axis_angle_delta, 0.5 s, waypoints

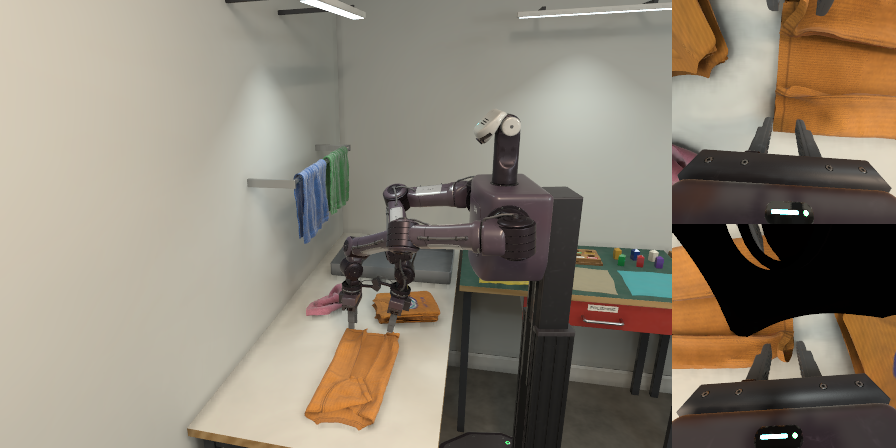R 386 -64 854, 20 -3 -98, -18 -98 0, 35. L 522 -90 850, 0 0 -100, 18 98 0, 33. Base. Camera 421 1444 1713, 9 -95 -31, -100 -8 -4

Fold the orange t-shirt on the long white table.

right position: 0.0 0.0 0.0; rotation: 0.25 -0.51 -0.82 0.1
left position: 0.0 0.2 0.0; rotation: -0.05 -0.34 0.94 0.1
base: 0.0 0.0 0.0
